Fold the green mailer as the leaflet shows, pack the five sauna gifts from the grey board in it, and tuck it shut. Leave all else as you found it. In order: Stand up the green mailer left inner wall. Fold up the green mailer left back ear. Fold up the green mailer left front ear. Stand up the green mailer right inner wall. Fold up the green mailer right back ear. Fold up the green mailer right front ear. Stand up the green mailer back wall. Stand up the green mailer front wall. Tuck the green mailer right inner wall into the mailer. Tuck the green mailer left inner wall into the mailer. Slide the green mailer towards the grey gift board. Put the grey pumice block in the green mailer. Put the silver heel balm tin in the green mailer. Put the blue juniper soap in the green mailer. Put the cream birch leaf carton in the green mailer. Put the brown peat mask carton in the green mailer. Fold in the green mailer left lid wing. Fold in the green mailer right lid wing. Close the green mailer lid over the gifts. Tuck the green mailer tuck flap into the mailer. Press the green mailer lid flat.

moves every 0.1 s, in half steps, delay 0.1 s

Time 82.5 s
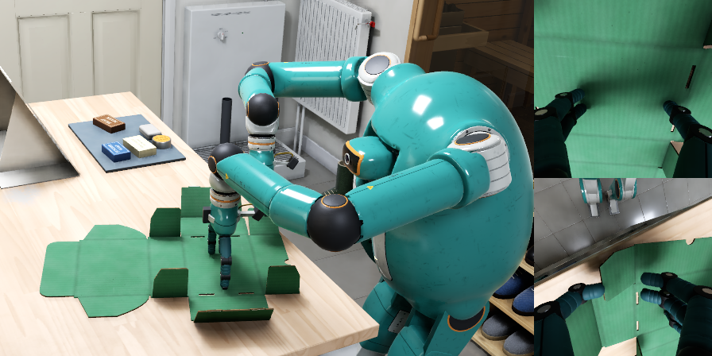C527 R508719634503597476513476404044t500469629i512530631m488529631e507671722 L490723588499600502517502402109t500565644i512439647m488440647e536663529

R502490476482498496500
R500490477482498496500
R502492476482500496500
R500494478484500497500t500503502
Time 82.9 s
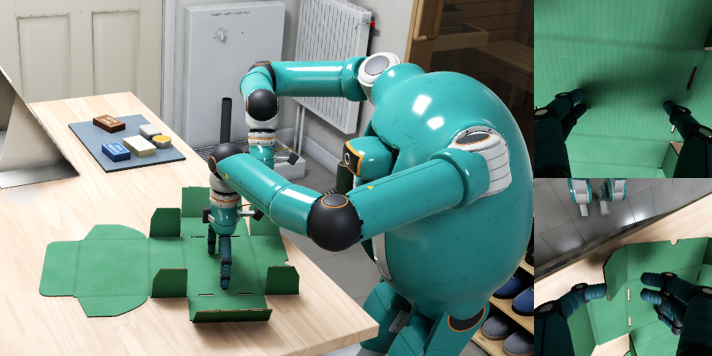C527 R509715631505594466513465407039t500474628i512530631m488529631e508672725 L490723588499600502518502402109t500565644i512439647m488440647e536663529

R498494490489500500500t500500502
Rt500498501
Rt500496501
Rt500495500
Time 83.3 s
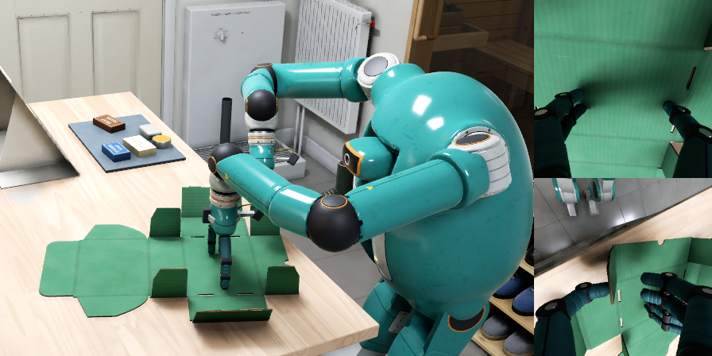C527 R509714628506591459512458410037t500476630i512530631m488529631e510673726 L490723588499600502518502402109t500565644i512439647m488440647e536663529

Rt500496500
Rt500496500
Rt500497500
Rt500498499
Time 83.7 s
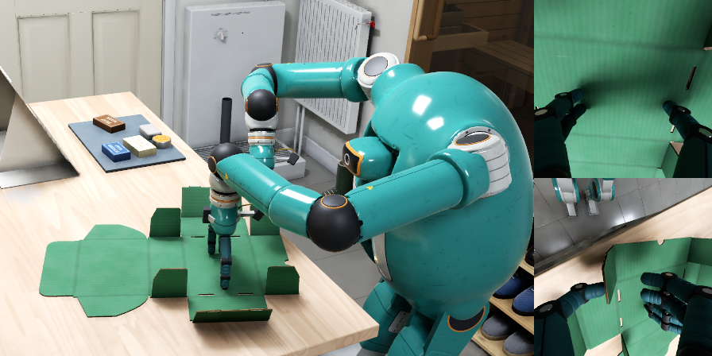C527 R509714628506591458512458410043t500470630i512530631m488529631e510673726 L490723588499600502518502402109t500565644i512439647m488440647e536663529

hold
hold
hold
R501494480493500498500
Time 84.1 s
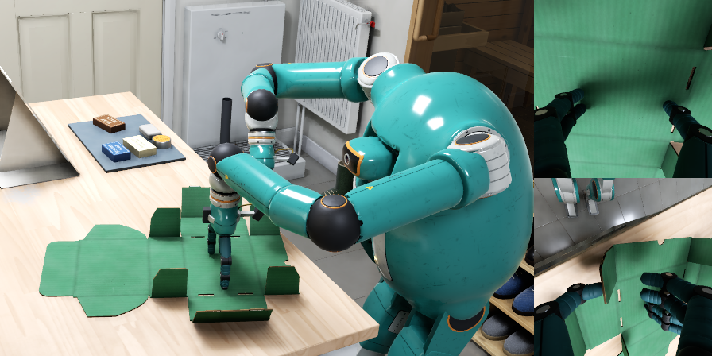C527 R509714629506591458512458410045t500468630i512530631m488529631e510673726 L490723588499600502518502402109t500565644i512439647m488440647e536663529

R503488463487500499500t500501499
R503492456488500507500
R502498459490500519500
R502504459493500528500t500501500
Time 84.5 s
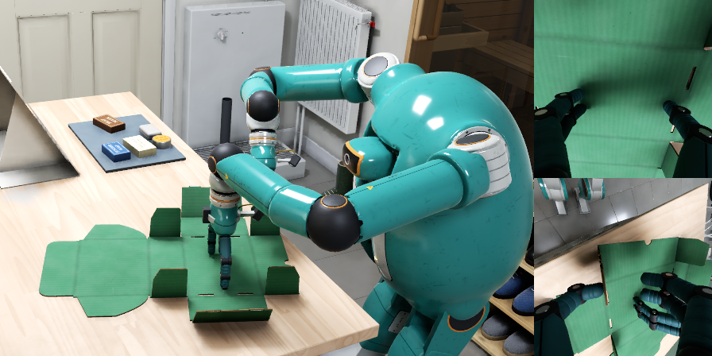C527 R509713623506588453512453413045t500468629i512530631m488529631e509675723 L490723588499600502518502402109t500565644i512439647m488440647e536663529

R499512458496500534500
R501526452498500535500
R506536449500502534500t500501501
R505538456504504526500t500501501
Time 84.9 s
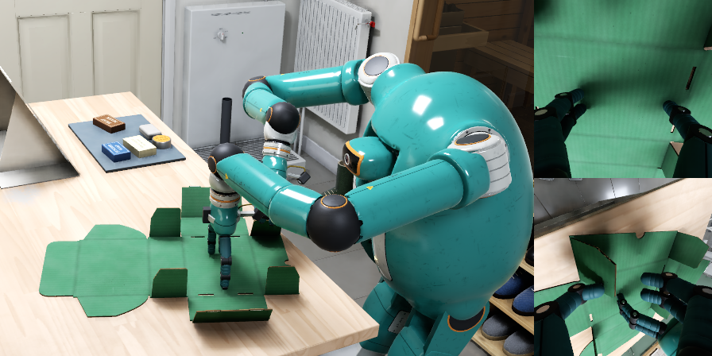C527 R510714614487585449523453415044t500468629i512530631m488529631e506680714 L490723588499600502518502402109t500565644i512439647m488440647e536663529

R501538470506504515500
R500534483507504506500
R499524492506502500500
R495490508508502488500
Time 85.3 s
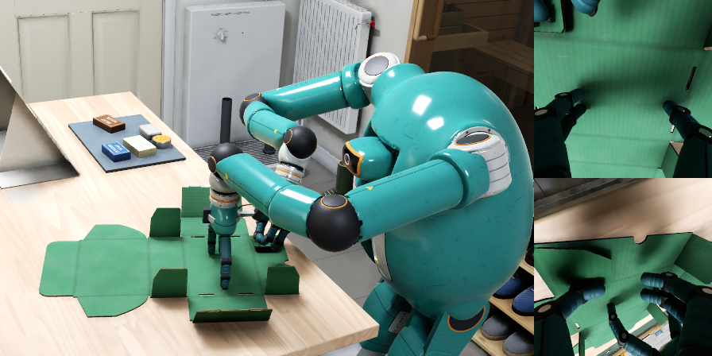C527 R511723605471583453529461413043t500469629i512530631m488529631e505686703 L490723588499600502518502402109t500565644i512439647m488440647e536663529

R491460527511502477500t500500501
R487434545513502472500
R487426556514502469500
R488436558514502474500t500499500
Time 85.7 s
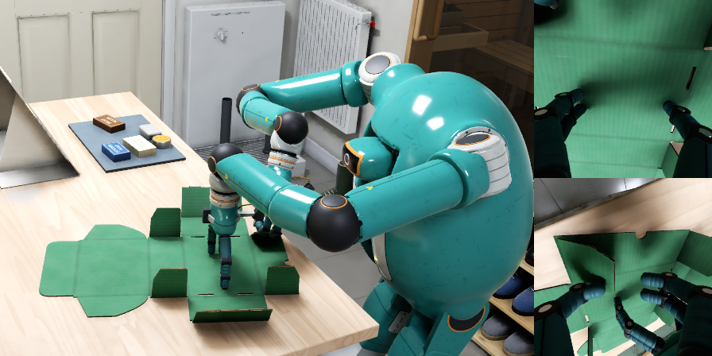C527 R510717609480589459523464410043t500470630i512530631m488529631e502678705 L490723588499600502518502402109t500565644i512439647m488440647e536663529

R489454551512502481500
R492476531507500491500
R495492510
hold
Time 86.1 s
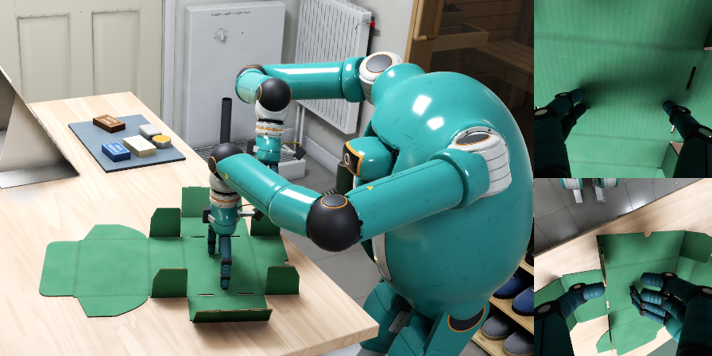C527 R508705621495595468516469406044t500469630i512530631m488529631e502669711 L490723588499600502518502402109t500565644i512439647m488440647e536663529

hold
hold
hold
R520500503487498499500t500498500i500504501m500504501 L504526500
